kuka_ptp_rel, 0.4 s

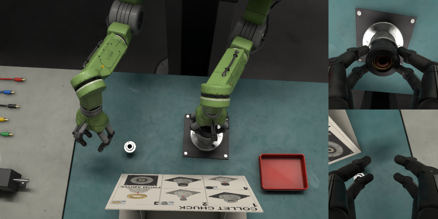R joints 5 -16 60 71 141 116 -124, 558 -239 1018, 35 -3 -94, -15 -99 -3, 39, tips 18 -28 147, 18 27 147, -18 27 147, -18 -27 147. L joints -15 -15 44 88 69 -158 -173, 426 105 972, 0 0 -100, 22 -97 0, 46, tips 18 31 147, 18 -32 147, -18 -30 147, -18 30 147. Torso joints 827. Base. Camera 858 82 2175, -36 -10 -93, -19 98 -3

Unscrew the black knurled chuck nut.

R: GRIP(38.8)
L: PTP_REL {A1 -0.12, A2 -0.18, A3 0.05, A4 0.18, A5 -0.48, A6 0.32, A7 0.75}
L: GRIP(26.4)
L: SET_thumb({thumb_x 0.0, thumb_y -26.4, thumb_z -10.4})
L: SET_index({index_x 0.0, index_y 37.3, index_z -16.4})
L: SET_middle({middle_x 0.0, middle_y 36.2, middle_z -17.3})
L: SET_ring({ring_x 0.0, ring_y -37.1, ring_z -17.3})
